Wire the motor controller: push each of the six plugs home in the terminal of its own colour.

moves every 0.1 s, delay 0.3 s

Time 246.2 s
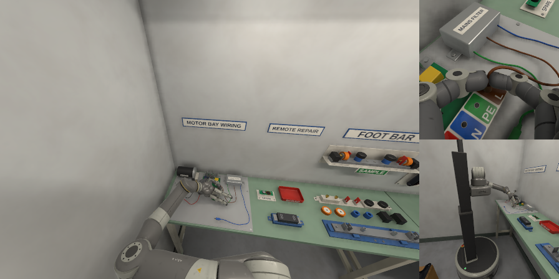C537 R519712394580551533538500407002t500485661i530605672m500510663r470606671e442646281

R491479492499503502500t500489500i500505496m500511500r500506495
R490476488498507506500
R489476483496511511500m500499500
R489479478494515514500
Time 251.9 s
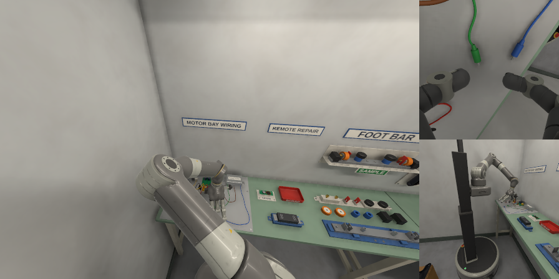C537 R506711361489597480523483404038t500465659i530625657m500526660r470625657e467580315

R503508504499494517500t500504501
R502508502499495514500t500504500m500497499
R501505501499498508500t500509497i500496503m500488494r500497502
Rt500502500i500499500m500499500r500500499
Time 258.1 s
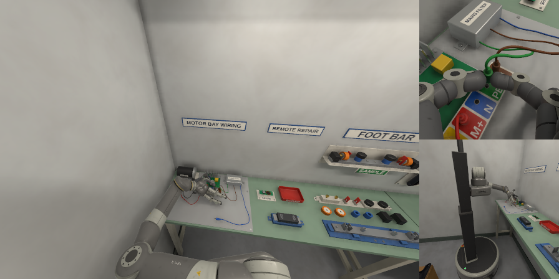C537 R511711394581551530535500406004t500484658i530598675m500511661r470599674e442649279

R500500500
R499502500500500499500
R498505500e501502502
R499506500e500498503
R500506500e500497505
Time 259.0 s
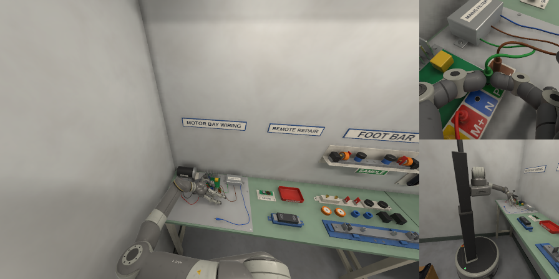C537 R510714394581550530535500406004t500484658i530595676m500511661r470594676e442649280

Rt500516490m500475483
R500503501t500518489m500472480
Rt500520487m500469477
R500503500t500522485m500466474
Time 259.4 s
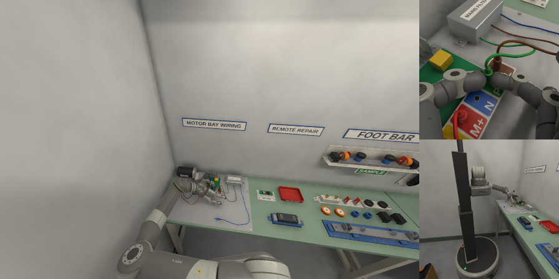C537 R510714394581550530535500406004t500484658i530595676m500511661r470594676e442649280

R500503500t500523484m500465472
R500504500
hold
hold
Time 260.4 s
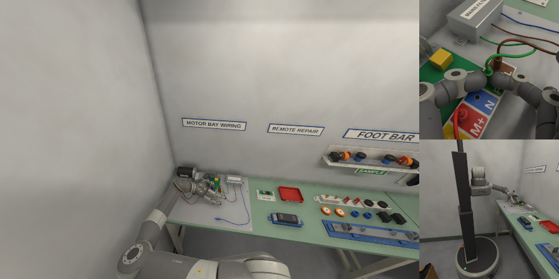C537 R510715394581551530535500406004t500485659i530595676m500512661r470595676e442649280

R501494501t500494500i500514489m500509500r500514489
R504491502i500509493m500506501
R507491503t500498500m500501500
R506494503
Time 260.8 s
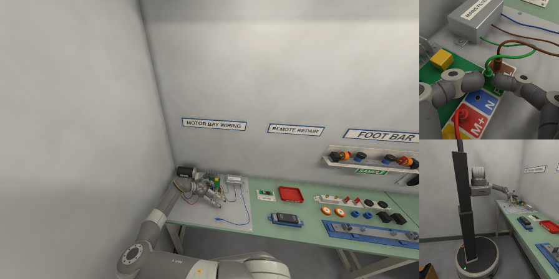C537 R510714394581550530535500406012t500481658i530618663m500516660r470619662e442649280

hold
R500500500t500501500
hold
Rt500505500m500496500
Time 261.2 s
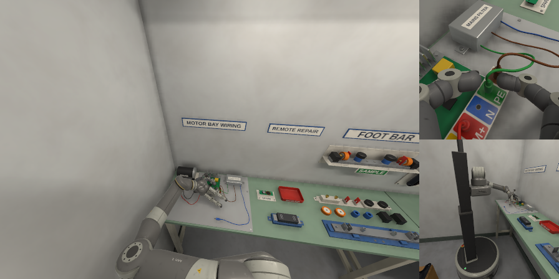C537 R512711395581550530535500406018t500478658i530624657m500519660r470625657e442648281

R499501499t500505500m500495500
R498501499
R498501499t500504500m500495500
R498500499t500503500m500495500
Rt500503500m500495500
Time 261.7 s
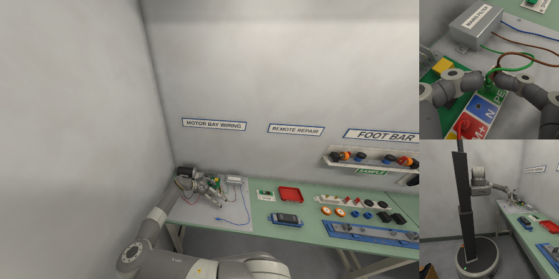C537 R512711395581550530535500406010t500482658i530625657m500516660r470625657e442648281

R500500500t500504500m500499500
Rt500505500
R502501500t500504497i500499501m500492496r500499501
R502503500t500511492i500495504m500478487r500494505
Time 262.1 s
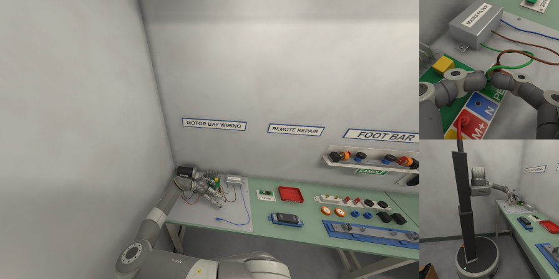C537 R511711395581550530535500406004t500485658i530625657m500512661r470625657e442648280

R502504500t500518486i500493506m500467476r500493506
R501506500t500521485i500493506m500465473r500492506
R500507500500501500500i500492506r500492506
R498508500t500521485i500492506r500492506
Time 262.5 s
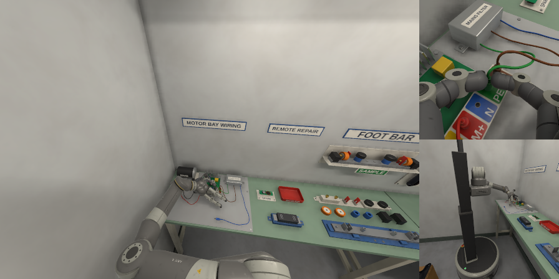C537 R512711395581550530535500406003t500486658i530622659m500512661r470622659e442648281

R498510499i500492506r500492505
R498509499i500492505r500492505
R498510499i500492505r500492505
Ri500495503r500492505
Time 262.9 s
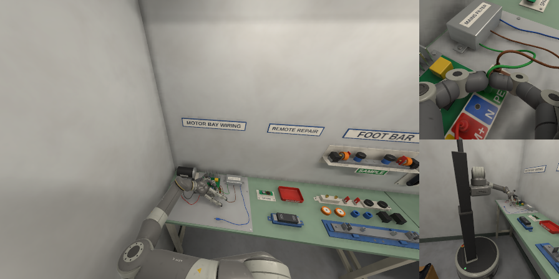C537 R512713395582550529534500406000t500487657i530613667m500510660r470613666e442649282

Ri500494503r500492505
Rr500491504
hold
Ri500497501m500468475r500497501
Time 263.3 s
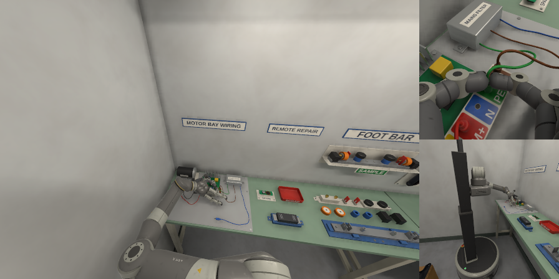C537 R512713396582549530534501406000t500487657i530605672m500510660r470603672e442650282

R499505499t500514491i500505497m500476483r500507497
R500501499t500501497i500516490m500495494r500520489
R500500499t500492500i500520487m500509500r500527483
R499498499t500490501i500516489m500512500r500521485
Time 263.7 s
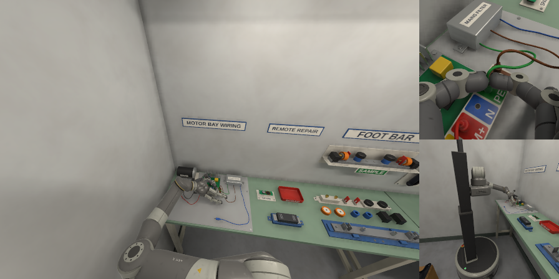C537 R512713396582550530534501406000t500487657i530599674m500510660r470596675e442649282

R496492498t500490502i500512490m500513502
R494485495t500494501i500507494m500506501
R493480488500500502500t500498500r500502498
R494477481500501504500m500499500
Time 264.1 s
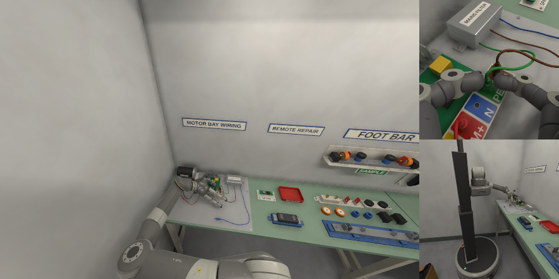C537 R512712395581550529534500406014t500480657i530619662m500518659r470622660e442649281

R496479477499502511500t500501500
R500484475498504518500
R502488475497506523500
R502490476497506525500e503435504
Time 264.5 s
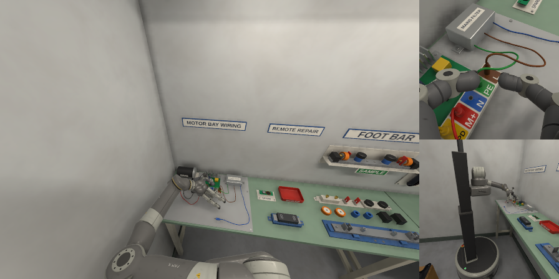C537 R509703389579554529533502406022t500476657i530624657m500521660r470624657e440642275

R503492477497506525500
R504493478497506525500
R504495479496505526500
R505497478496505527500
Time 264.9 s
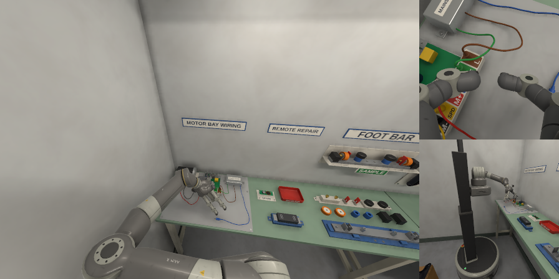C537 R509699377557579522524509403021t500477658i530624657m500521660r470625657e439615274

R505499478497506527500
R505500478496506526500
R505502478496506526500e546454537
R504505478496506527500e548464542
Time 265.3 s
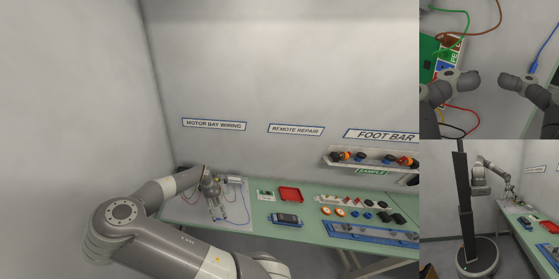C537 R510697368523596514512512401020t500477658i530624657m500521660r470625657e449585282

R504508479497505526500e546477546
R505510481497505525500e537495548
R504514482497505524500e527514553
R504520483497504523500e524530559
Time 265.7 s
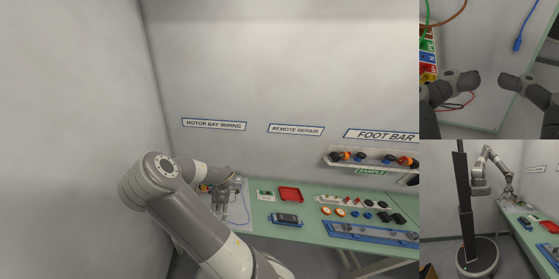C537 R510699358485598510498509400020t500477658i530624657m500521660r470625657e468564298

R504524485498503521500e529534560
R504526488498503516500e534530552
R503525492498502510500
R501523495
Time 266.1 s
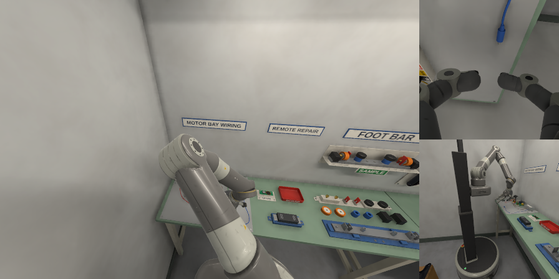C537 R511705350453588509489504401020t500477658i530624657m500521660r470625657e482567319

R500518497
R500509498
hold
hold
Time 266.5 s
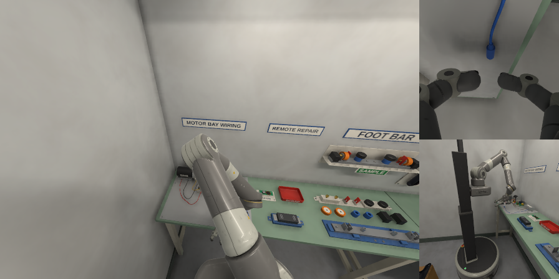C537 R511715347443582509486501401020t500477658i530624657m500521660r470625657e492579336

hold
R501508500500499500500
R501515500
R501515501
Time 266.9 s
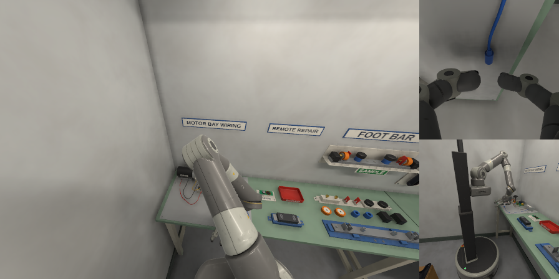C537 R512717347443582509486501401020t500477658i530624657m500521660r470625657e492581337

R501512501
R500509499
R500507500500500500500
R500505500
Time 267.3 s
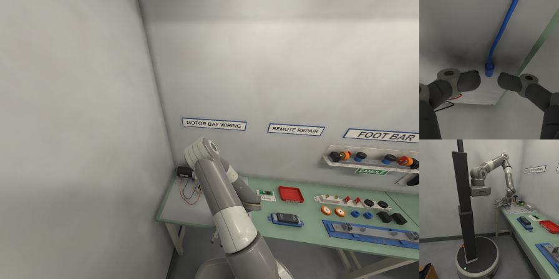C537 R512722347443582508487501401020t500477658i530624657m500521660r470625657e493585340

hold
Rm500499500
Rt500502499i500497503m500495498r500496503
Rt500506497i500493506m500488495r500493506
R500502500t500513494m500479489r500493506
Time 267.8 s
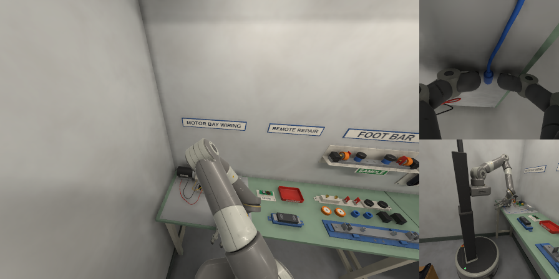C537 R512724347443581509487501401020t500478657i530624657m500521659r470625657e494588342

Rt500519490i500492506m500472481r500492506
Rt500517492i500492506m500477486r500492506
Rt500518491i500492506m500475485r500492506
Rt500519489i500492505m500474483r500492505
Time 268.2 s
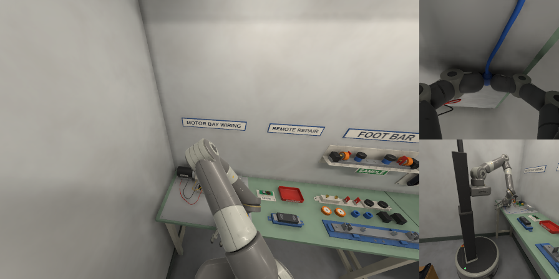C537 R512725347443582509487501401007t500482655i530618662m500512656r470618662e493588342

Rt500521488i500492505m500471480r500492505
Ri500492505r500492505
Rt500521487i500492505m500470479r500492505
Ri500492504r500492504
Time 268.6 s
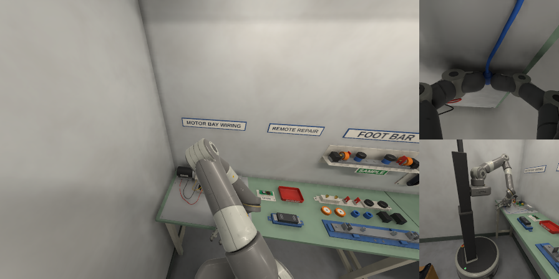C537 R512724348443582509487501401006t500483656i530609669m500512657r470608669e493588342

hold
R499500499m500470478r500496502
R499497499i500496501r500497501
R499493500
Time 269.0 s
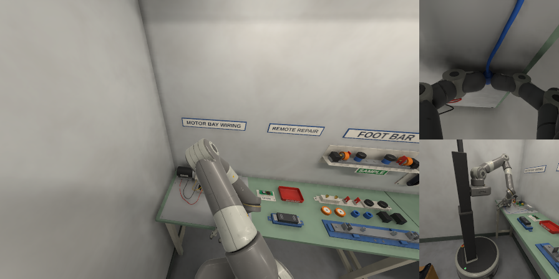C537 R512724348443582509487501401005t500483657i530599674m500512658r470599674e493588342

R500489500t500518488i500496502m500473481r500496502
R500486500t500515491i500493503m500477485r500493503e497490493
R500486500t500512493i500493503m500482489r500492503
R500492500t500509494i500496501m500485491r500496501
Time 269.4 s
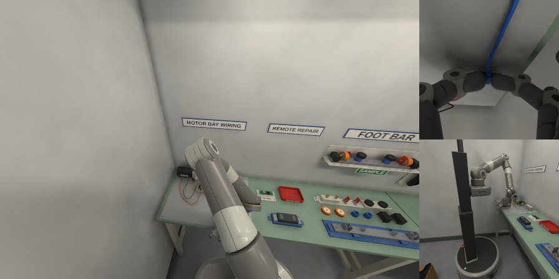C537 R512722347443582509487501401005t500484658i530594676m500512659r470595676e494586341

R500497500i500502500r500501499
Ri500504499r500504498
hold
R500499501i500502499r500504499
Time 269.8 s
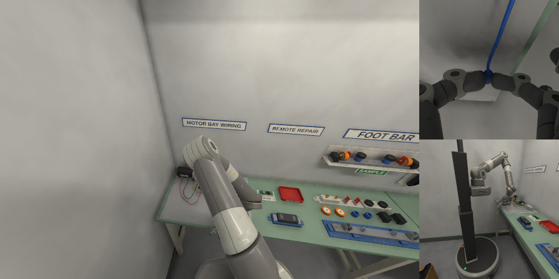C537 R512718347443582509487501401005t500484658i530588678m500512659r470588679e492582338

R500490503500499497500
R498481506500498492500
R496477511500497485500t500510494i500502499m500484490e472466456
R495478516500497479500t500513492m500481487e473461445
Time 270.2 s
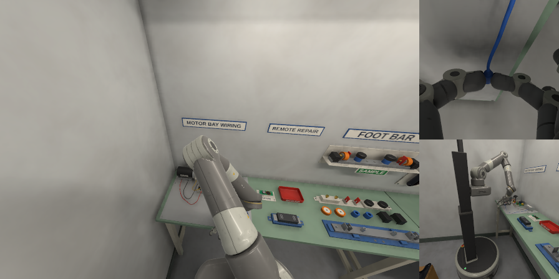C537 R512717347443582508487501401005t500484658i530592677m500512659r470593677e492582338

R494482520501496476500t500515490m500478484e476465443
R494486522501496474500t500517489m500475482e475478448
R494489523501496473500t500519487m500472479e466496453
R493492523502496473500t500520486m500469476e455515457
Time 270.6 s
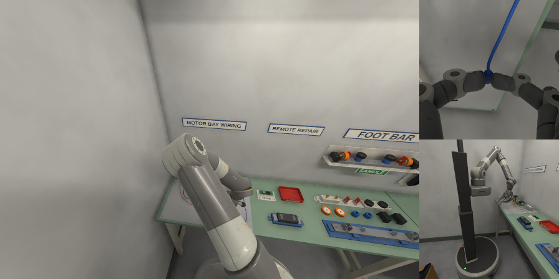C537 R511708353464593506492503400005t500484658i530594677m500512659r470594677e483568321

R493494523502496473500e449532460
R493496522502496473500t500522485m500468475e449545463
R493498522502495474500e453554467
R493499522502495474500
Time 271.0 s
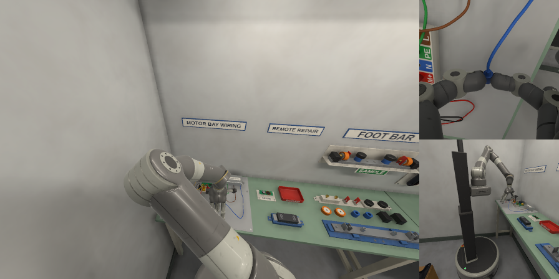C537 R509704363501600506501506400005t500484658i530594676m500512659r470594677e469566301

R494500523501496473500
R494501523501496473500
R494503524502496474500
R494505525502496475500
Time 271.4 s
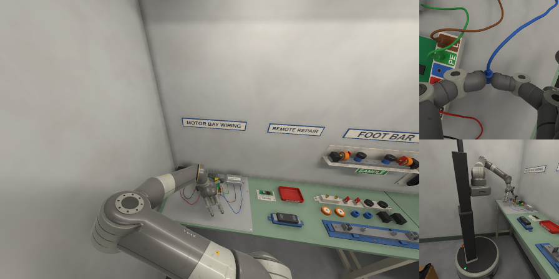C537 R507702372539592509510506401005t500484658i530594676m500512659r470594677e449587288

R495507526501496477500
R496510526501496480500
R497512525501497486500e504548512
R497514522501498493500e506535515
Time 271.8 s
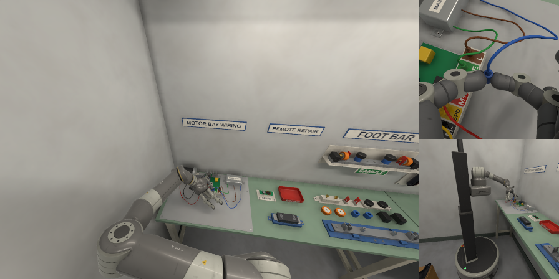C537 R505703383570570514518502402005t500484658i530594676m500512659r470594677e440616283

R498516516t500520486i500499500m500470477
R499515510m500470478r500499500
R500509504500500500500t500517489i500496502m500474482r500496502
Rt500514491i500494503m500479486r500494502
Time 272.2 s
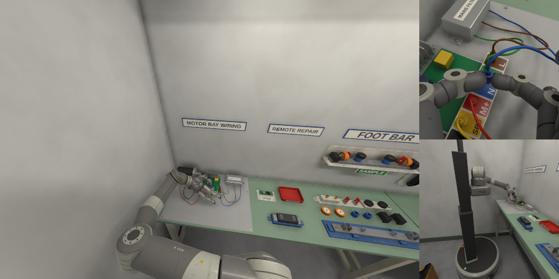C537 R504708394581557517521499402005t500484658i530594676m500512659r470594677e442636288

Rt500511494i500496502m500483490r500496502
Ri500500499r500500499
R500500500i500503498r500503499
R499502500501499499500
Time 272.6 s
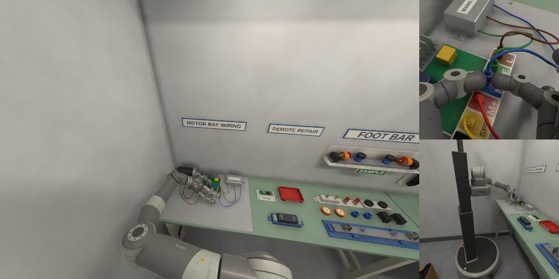C537 R504712395581556517521499402005t500484658i530590678m500512659r470590678e443639291

R499504500i500504499m500483489r500503499
R499506499501500499500
R500506500
R500504500
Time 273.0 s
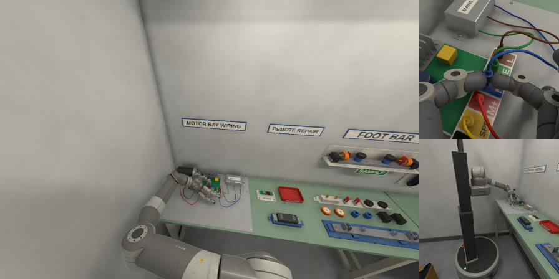C537 R504712395581556518522500402005t500484659i530592677m500512660r470592677e443640290

R500503499t500512493m500481488r500501499
Rt500514491m500478485
R501503500t500516489m500475482
R501503501t500518488m500472480r500501500
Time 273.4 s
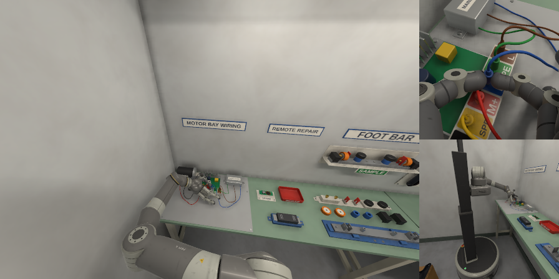C537 R503714395582555518521500402005t500484659i530594677m500512660r470593677e443642290

R500503501t500520486m500469477
R500504500t500522484m500467473
hold
R500504500
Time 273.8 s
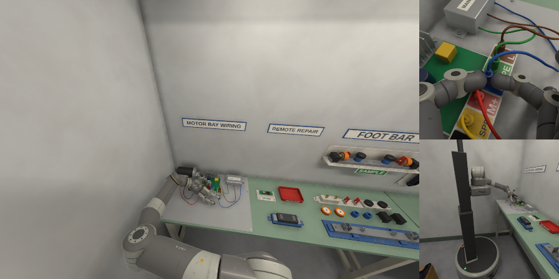C537 R503714396582555518521500402005t500485659i530594677m500512660r470595676e443642291

R501504500m500467474
hold
hold
R500502500t500517489m500474482
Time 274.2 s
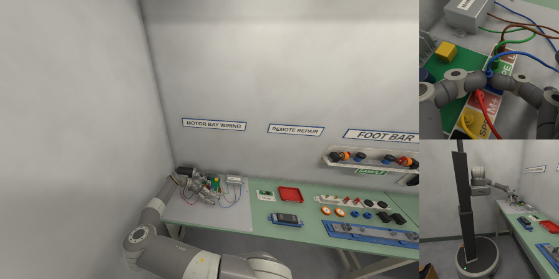C537 R503714396582555518521500402005t500485659i530594677m500512659r470595676e443642291

R500500500t500506497m500490495
Rt500499500m500501500
R500499500t500498500m500502500
R500497500t500496500m500504500
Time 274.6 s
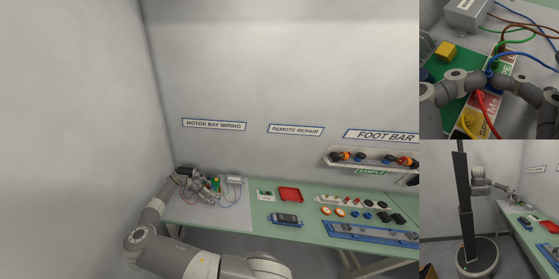C537 R503714395581555518521500402004t500484659i530594677m500512660r470595676e443642291

R501495500t500495500m500505500
R504492501t500495499i500515492m500505500r500514492
R507492502i500520489r500517491
R505495502t500499499i500524485r500517490
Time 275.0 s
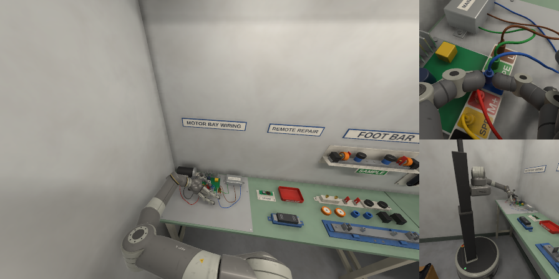C537 R503714395581555518521500402009t500482659i530594677m500515660r470595676e443642290

Ri500516489r500515490
Ri500511491r500513490
Ri500506495r500511492
Rt500504500i500503497m500496500r500507494
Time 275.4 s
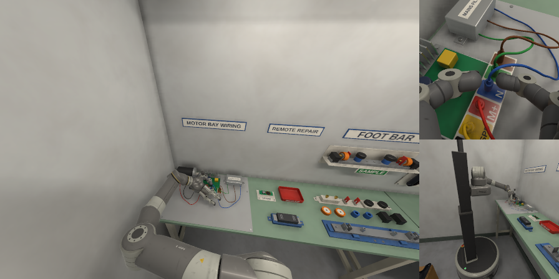C537 R505711396581555518521500402017t500479658i530616664m500519660r470611667e443640290

R500500499t500505500m500495500
Rr500501499
R499500499t500504500m500495500
R499501499m500495500
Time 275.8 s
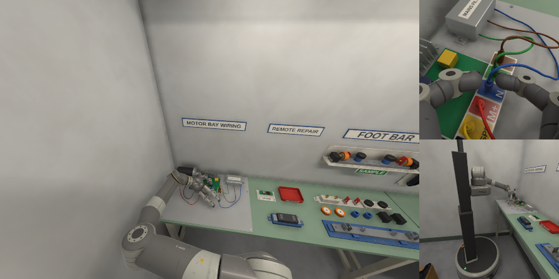C537 R505711396581555518521500402014t500480657i530622659m500517660r470624658e443640291

Rt500503500m500495500
Rt500501500m500500501
Rt500507496i500502498m500488493r500497503
R501501501t500514490i500498501m500476483r500493506
